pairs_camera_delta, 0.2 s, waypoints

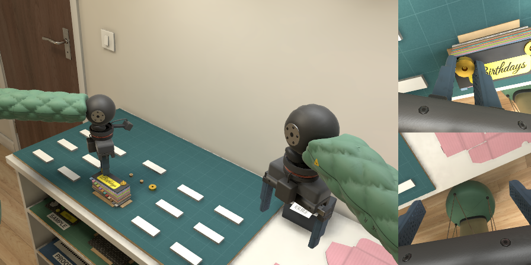R 174 175 737, -6 86 51, 64 43 -64, 110. L -295 113 1185, -6 86 51, 39 49 -78, 23. Camera 1606, 6 -86 -51

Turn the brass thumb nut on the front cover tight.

R: position x=+0 y=+0 z=+0 rotation rx=+0.1 ry=+0.0 rz=+0.0 | L: position x=+0 y=-1 z=+0 rotation rx=-0.4 ry=+2.6 rz=+1.5 grip=-3
